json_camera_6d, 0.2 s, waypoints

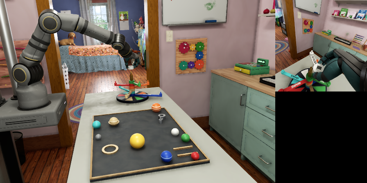R -40 -147 1221, -19 66 72, 89 -19 41, 27, tips 12 19 104, 17 58 105, 3 59 105. Base. Camera 421, -5 -96 -29
{"arm": {"position": [-0.040, -0.147, 1.221], "rotation": [-0.413, -0.723, 0.554, 0.891, -0.193, 0.411], "gripper": 0.027, "thumb": [0.012, 0.019, 0.104], "index": [0.017, 0.058, 0.105], "middle": [0.003, 0.059, 0.105]}, "base": [0.000, 0.000, 0.000]}

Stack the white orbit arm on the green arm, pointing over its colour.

{"arm": {"position": [-0.042, -0.147, 1.258], "rotation": [-0.427, -0.703, 0.568, 0.881, -0.181, 0.438], "gripper": 0.012, "thumb": [0.013, 0.040, 0.098], "index": [0.017, 0.044, 0.101], "middle": [0.004, 0.050, 0.102]}, "base": [0.000, 0.000, 0.000]}
